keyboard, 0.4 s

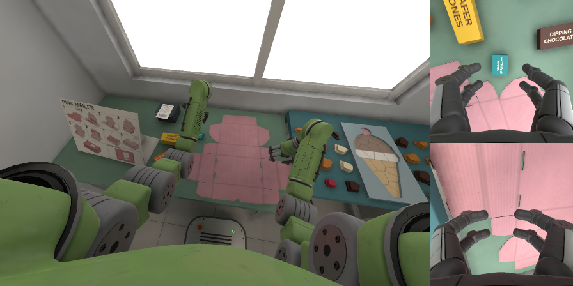R 317 689 334, -24 97 2, -97 -24 10, 39, tips 18 -28 130, 18 28 130, -18 28 130, -18 -28 131. L -95 654 520, -15 99 6, 37 0 93, 71, tips 18 44 147, 18 -44 146, -18 -43 146, -18 44 147. Base. Head 6 58. Camera 1556, 0 85 53, 100 0 0

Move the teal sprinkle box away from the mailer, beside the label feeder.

L> a6 f59 w1 e1 x12 thumb 0 -7 0 index 0 7 0 middle 0 7 0 ring 0 -7 0
